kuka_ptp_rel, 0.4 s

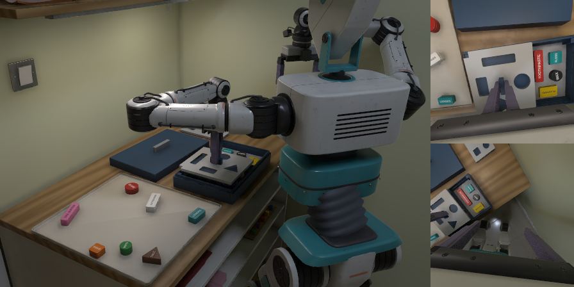R joints 123 24 -91 101 -57 96 -101, 368 -61 1094, 0 0 -100, 0 -100 0, 128. L joints 85 69 -84 135 89 -92 -71, 322 258 891, 0 0 -100, 68 -73 0, 14. Torso joints 323. Base. Camera -824 678 1523, 85 -31 -42, -33 -94 2

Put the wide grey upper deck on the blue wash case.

L: PTP_REL {A1 -0.36, A2 1.11, A3 0.01, A4 1.40, A5 -1.40, A6 1.02, A7 0.26}
L: GRIP(7.2)
